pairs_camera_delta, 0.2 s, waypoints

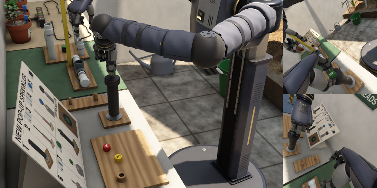R -215 -243 1356, 1 86 51, -57 43 -70, 40, tips 15 9 125, 15 84 125, 7 44 74, -10 40 66, -21 39 59. L -103 -81 1223, 0 86 51, 8 51 -86, 15, tips 15 -30 124, 24 -62 126, 6 -59 125, -10 -42 56, -22 -42 51. Base. Camera 1546, -1 -86 -52

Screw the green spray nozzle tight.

R: position x=+0 y=-1 z=+0 rotation rx=+0.3 ry=+0.7 rz=+0.5 grip=+1 thumb thumb_x=+0 thumb_y=+0 thumb_z=+0 index index_x=+0 index_y=+0 index_z=+0 middle middle_x=+0 middle_y=+0 middle_z=+0 ring ring_x=+0 ring_y=+0 ring_z=+0 little little_x=+0 little_y=+0 little_z=+0 | L: position x=+3 y=-1 z=+2 rotation rx=+0.1 ry=+24.2 rz=+14.0 grip=-15 thumb thumb_x=+1 thumb_y=-11 thumb_z=-3 index index_x=-1 index_y=+7 index_z=-2 middle middle_x=+1 middle_y=+4 middle_z=-2 ring ring_x=+0 ring_y=+0 ring_z=+0 little little_x=+0 little_y=+0 little_z=+0 | base forward=+0 left=+0 turn_left=+0.1
